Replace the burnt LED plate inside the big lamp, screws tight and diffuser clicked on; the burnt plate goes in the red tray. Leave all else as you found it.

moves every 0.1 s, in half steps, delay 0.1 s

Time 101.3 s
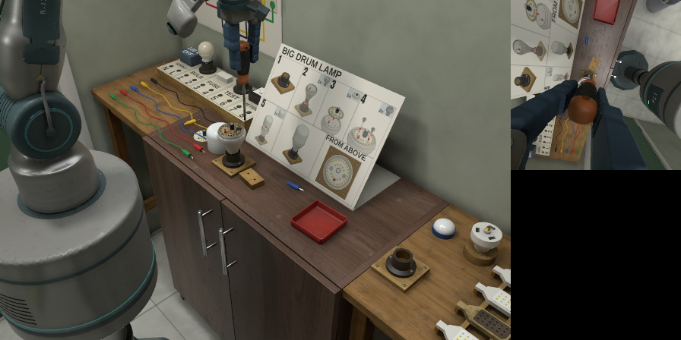C538 R487631514498600497416497446030e423520466

R549492448488608497500
R547496446488606497500
R549500448486606497500
R549502448486606495500
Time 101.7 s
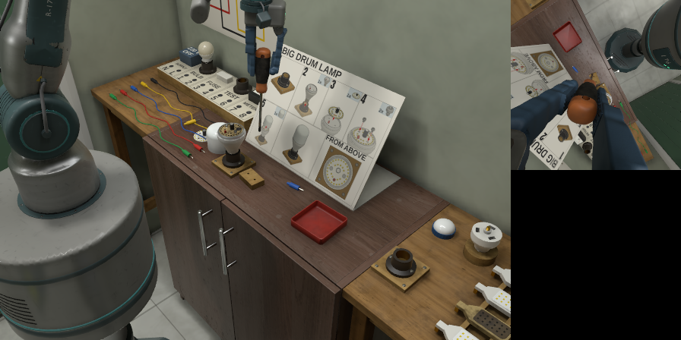C538 R497630503494599492402496522030e429522465

R551506451484606493500
R551510451482606493500
R554514453480606493500
R556518453480606493500
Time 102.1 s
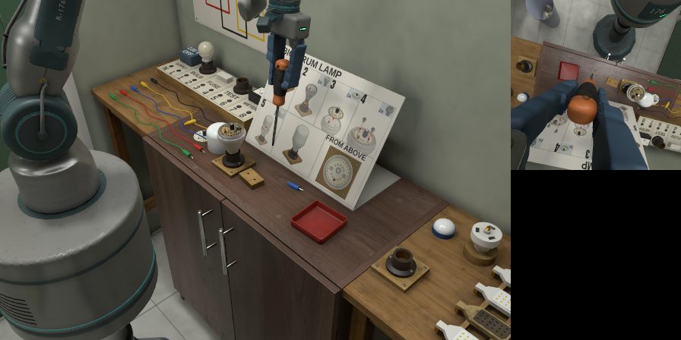C538 R509631493488598487446505584030e439527465

R556520453478606491500
R558524453476606491500
R560528455475606489500
R562534457473606489500
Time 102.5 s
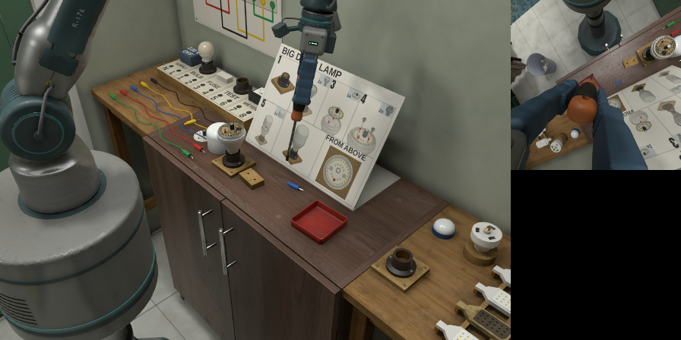C538 R521636483481597484521520596030e452534465

R562536457471604486500
R564540457469602484500
R566544459469602484500
R568550461469602482500
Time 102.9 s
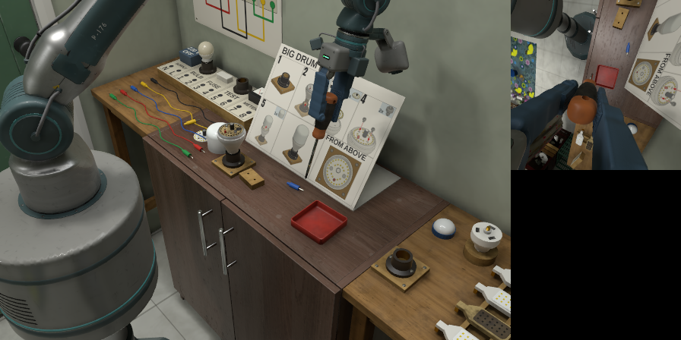C538 R536644475476595481582531549030e467546465

R570554464469602480500
R570558464469600480500
R570566468469596478500
R568572471471588478500
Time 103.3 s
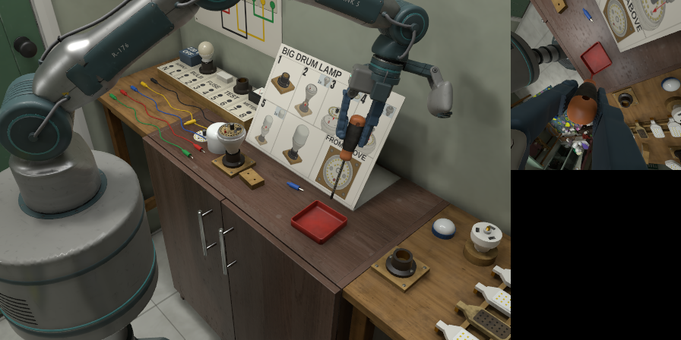C538 R551656467472594480594522473030e481563463

R557572479477570481500
R543568484483552485500
R522556491491530489500
R508544496496512494500
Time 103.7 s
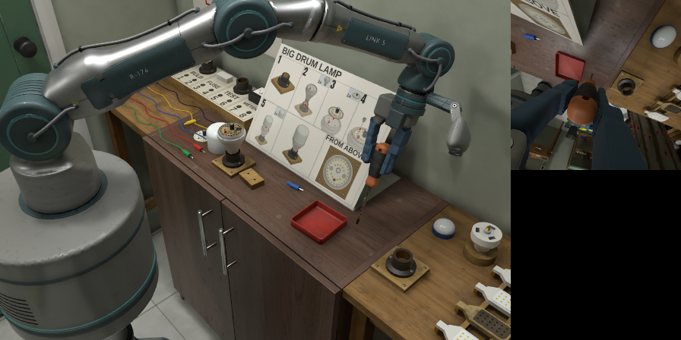C538 R564671462472594479568503427030e491584462

R500526500498504498500
R498516502
R502508506502500496500
R509506511504498492500
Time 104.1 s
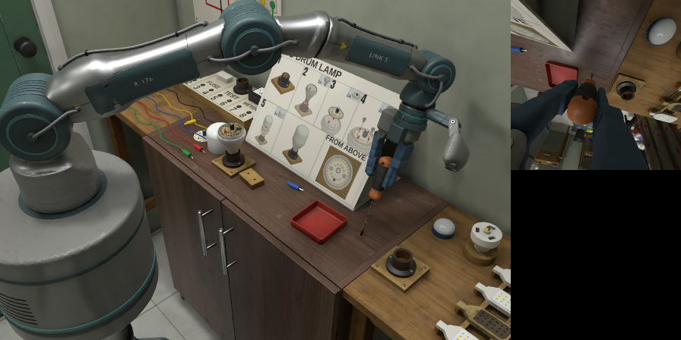C538 R565678462473594478563500422030e493590462

R519514519509500488500
R531524526513500485500
R537534530517500481500
R537538528517500479500
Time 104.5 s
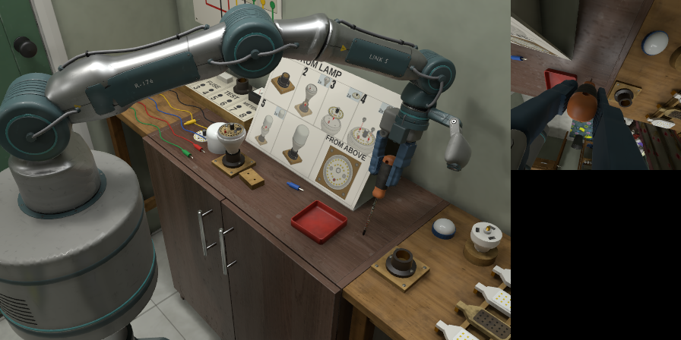C538 R569680466478596482563500422031e494592462

R533544526515500479500
R529546524515500479500
R527544523515498479500
R527542523517500477500
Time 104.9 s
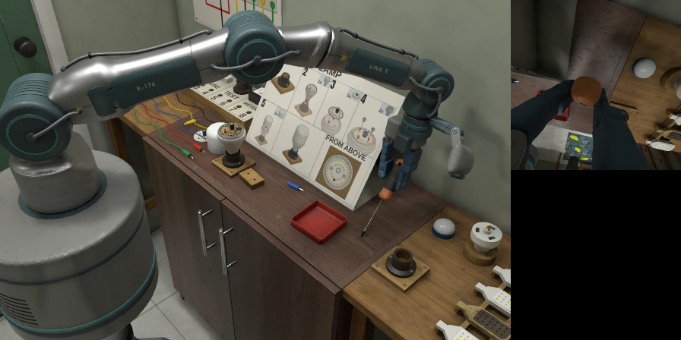C538 R578689472492599494563500422031e494594462

R525546521517500479500
R521548519517500479500
R517550517517500479500
R515550515515500479500
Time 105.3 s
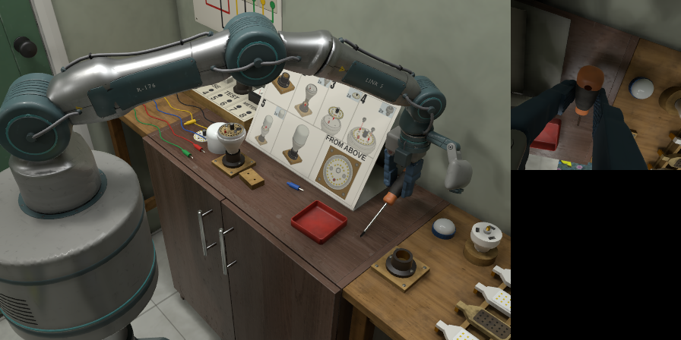C538 R583698476503600503563500423031e495595461

R513548513515500479500
R510546509515500481500
R506534504513500485500
R502522502509500490500
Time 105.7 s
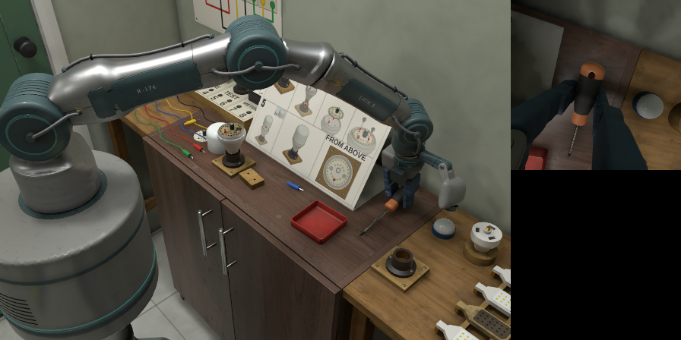C538 R586708479515598513563500423031e495596460

R500510500504500492500
hold
hold
hold
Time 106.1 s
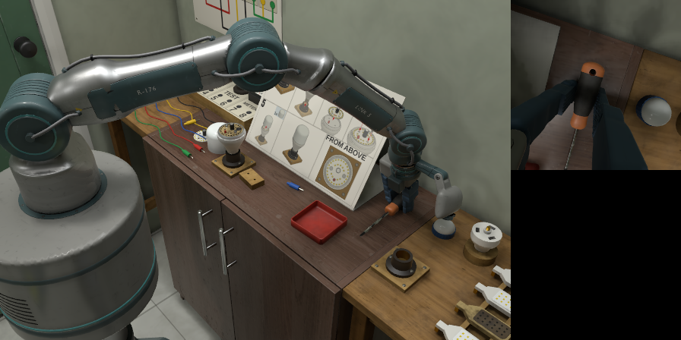C538 R586712479519597515563500422031e495596459

R498498500502500498510
R498498500502500498505
hold
hold
hold
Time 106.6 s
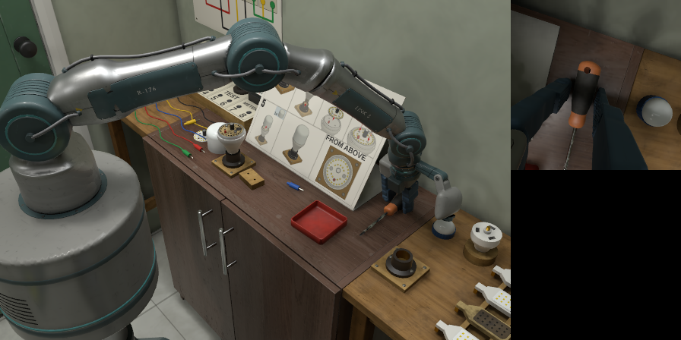C538 R586712479520597516563500422036e495596459

hold
hold
R498494498
R498490498
R498482498
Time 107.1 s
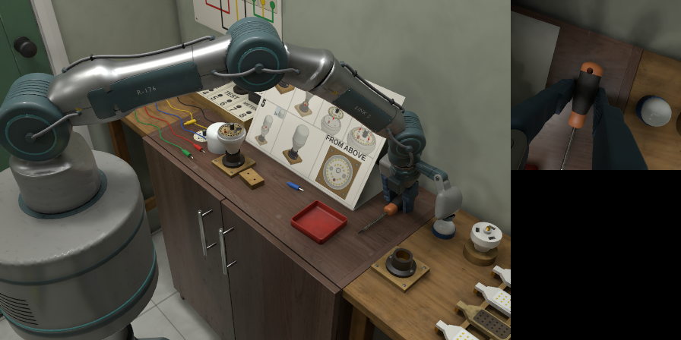C538 R587712479520597516563500422036e495596459

R496472498
R494458496
R485446487
R471440474
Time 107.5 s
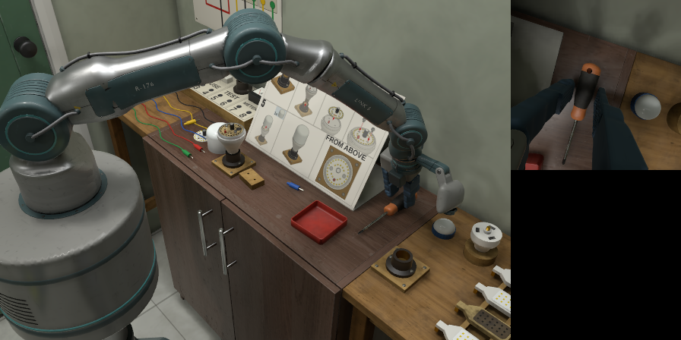C538 R586706478520597516563500422036e494592458

R456440460
R443442447
R435438449498492502500
R432430466496482502500
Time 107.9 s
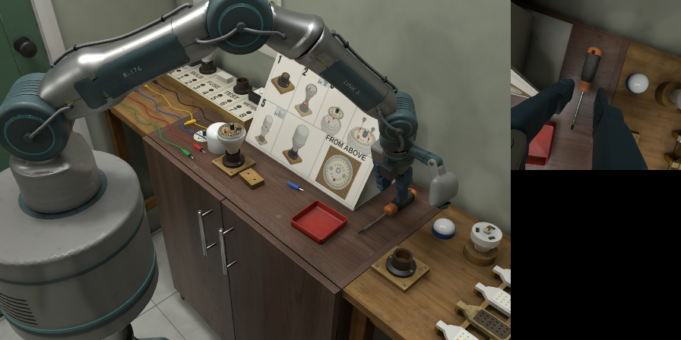C538 R577694470521596516563500423036e489576454

R430420494494470502500
R431412522490456501500
R430410544488444501500
R427414558486434501500
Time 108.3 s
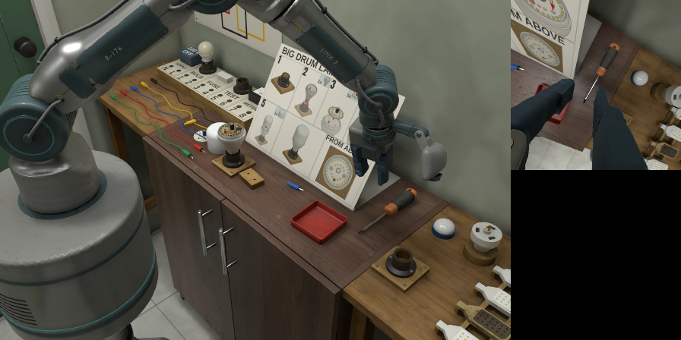C538 R563677470517597516581496441036e479558452

R421420564486428503500
R418426568486424505500
R416436568488422507504
R416446568488420507500
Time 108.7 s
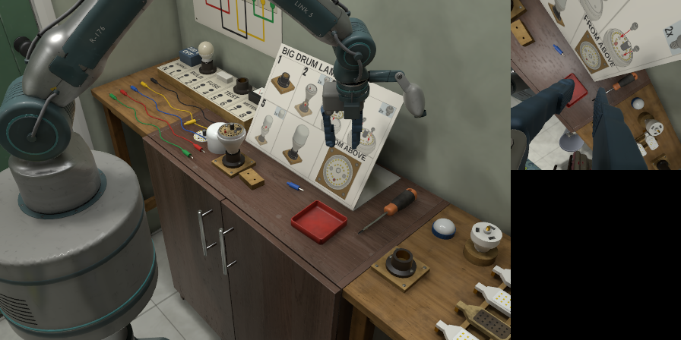C538 R547662483508599512599493489036e467544459

R419452566488420507507
R419460566488422507500
R419468564488422509500
R421474564487422511500
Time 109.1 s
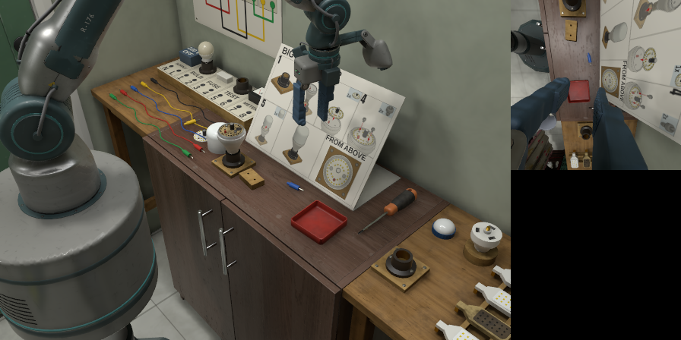C538 R530653496499600504589499545043e457537466

R421478564487422513505
R421486562487422513500
R423494560487424515503
R423500558487424517500
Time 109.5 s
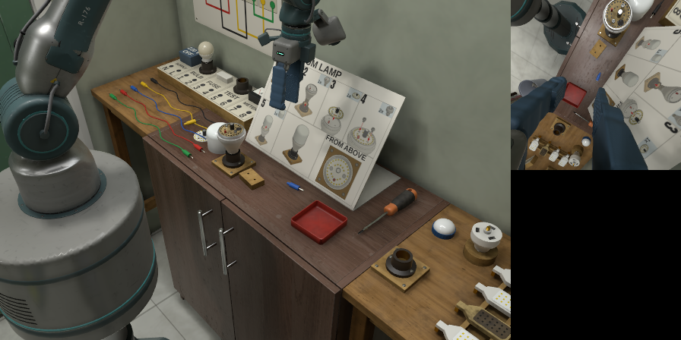C538 R514650509492599491551512585050e450535474

R425504558487426517503
R425510558487426519500
R425516558485426521503
R427522556483426523500
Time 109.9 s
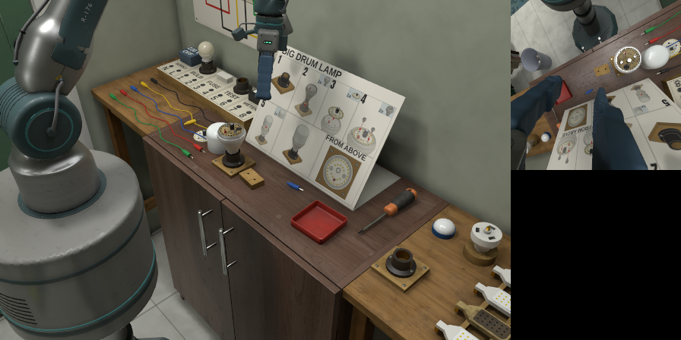C538 R498652521489596475497525597056e446537485

R427528556483426523500
R427534556483428525500
R425540556481428525505
R427546554479430527500
